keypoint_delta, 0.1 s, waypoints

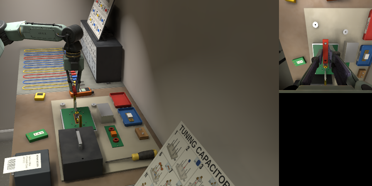R -252 598 1195, 0 100 -1, 95 0 31, 15. Base. Camera 750, 3 45 89, 100 -7 0

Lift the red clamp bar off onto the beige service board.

R483559554504500503492500499 B500500500
